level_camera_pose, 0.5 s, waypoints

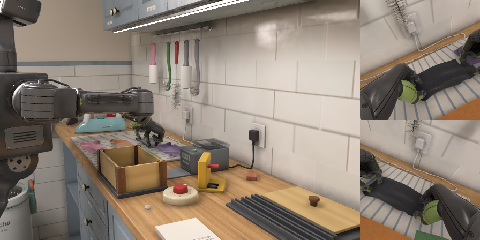R -126 375 1557, -16 94 31, 90 0 44, 10, tips 15 29 125, 15 64 125, 6 44 74, -10 40 66, -21 39 59. L -188 375 1698, 14 95 -28, -90 1 -43, 6, tips 14 -32 125, 15 -62 126, 7 -43 74, -10 -40 66, -22 -39 60. Base. Camera 406, 0 17 99, 100 1 0
R468594639484594531590500544010t500500500i500500500m500500500r500500500l500500500 L453594674514595472410501457006t500500500i500500500m500500500r500500500l500500500 B500500500

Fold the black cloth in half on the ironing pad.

R468594639484594531590500544004t500506498i501495498m500500498r500500499l500500499 L453594674514595472410501457014t501507500i500498500r500500501l501500500
